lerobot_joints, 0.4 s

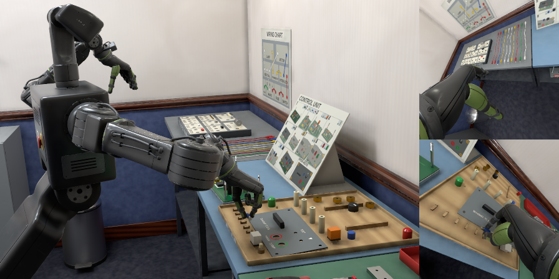R joints 74 69 -92 132 38 -77 86, 413 -273 55, -1 -1 -100, 96 -26 -1, 0, tips 15 36 124, 16 56 125, 7 44 66, -10 41 58, -21 40 53. L joints 108 104 -65 117 86 -99 29, 299 500 322, 0 0 -100, -94 -35 1, 96, tips 15 12 123, 21 -106 124, 4 -106 125, -13 -107 122, -28 -104 102. Torso joints 357. Base. Camera -176 -1339 579, 40 88 -25, 90 -42 -5
{"right_j1.pos": 74.5, "right_j2.pos": 69.3, "right_j3.pos": -91.8, "right_j4.pos": 132.0, "right_j5.pos": 37.9, "right_j6.pos": -77.4, "right_j7.pos": 85.7, "right_grip.pos": 0, "right_thumb_x.pos": 15.2, "right_thumb_y.pos": 36.0, "right_thumb_z.pos": 124.2, "right_index_x.pos": 16.0, "right_index_y.pos": 56.4, "right_index_z.pos": 125.0, "right_middle_x.pos": 6.8, "right_middle_y.pos": 44.1, "right_middle_z.pos": 65.6, "right_ring_x.pos": -9.6, "right_ring_y.pos": 40.9, "right_ring_z.pos": 58.0, "right_little_x.pos": -21.3, "right_little_y.pos": 39.9, "right_little_z.pos": 53.3, "left_j1.pos": 108.5, "left_j2.pos": 103.8, "left_j3.pos": -64.8, "left_j4.pos": 116.9, "left_j5.pos": 86.0, "left_j6.pos": -99.2, "left_j7.pos": 29.3, "left_grip.pos": 100, "left_thumb_x.pos": 15.1, "left_thumb_y.pos": 12.0, "left_thumb_z.pos": 123.1, "left_index_x.pos": 21.1, "left_index_y.pos": -105.7, "left_index_z.pos": 124.2, "left_middle_x.pos": 4.0, "left_middle_y.pos": -106.2, "left_middle_z.pos": 125.3, "left_ring_x.pos": -12.5, "left_ring_y.pos": -106.9, "left_ring_z.pos": 121.5, "left_little_x.pos": -28.1, "left_little_y.pos": -104.4, "left_little_z.pos": 102.2, "t1.pos": 356.8, "forward.pos": 0.0, "left.pos": 0.0, "turn_left.pos": 0.0}

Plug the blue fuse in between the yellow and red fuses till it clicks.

{"right_j1.pos": 81.1, "right_j2.pos": 58.1, "right_j3.pos": -88.4, "right_j4.pos": 130.8, "right_j5.pos": 46.0, "right_j6.pos": -88.3, "right_j7.pos": 88.3, "right_grip.pos": 0, "right_thumb_x.pos": 15.9, "right_thumb_y.pos": 44.1, "right_thumb_z.pos": 121.3, "right_index_x.pos": 17.0, "right_index_y.pos": 49.0, "right_index_z.pos": 122.3, "right_middle_x.pos": 6.9, "right_middle_y.pos": 45.2, "right_middle_z.pos": 62.9, "right_ring_x.pos": -10.6, "right_ring_y.pos": 42.5, "right_ring_z.pos": 55.9, "right_little_x.pos": -21.4, "right_little_y.pos": 41.2, "right_little_z.pos": 51.3, "left_j1.pos": 108.4, "left_j2.pos": 103.9, "left_j3.pos": -64.9, "left_j4.pos": 117.0, "left_j5.pos": 85.9, "left_j6.pos": -99.0, "left_j7.pos": 29.3, "left_grip.pos": 100, "left_thumb_x.pos": 15.1, "left_thumb_y.pos": 12.0, "left_thumb_z.pos": 123.1, "left_index_x.pos": 21.1, "left_index_y.pos": -105.6, "left_index_z.pos": 124.2, "left_middle_x.pos": 4.0, "left_middle_y.pos": -106.2, "left_middle_z.pos": 125.3, "left_ring_x.pos": -12.5, "left_ring_y.pos": -106.9, "left_ring_z.pos": 121.5, "left_little_x.pos": -28.1, "left_little_y.pos": -104.4, "left_little_z.pos": 102.2, "t1.pos": 357.8, "forward.pos": 0.2, "left.pos": 0.1, "turn_left.pos": 0.0}
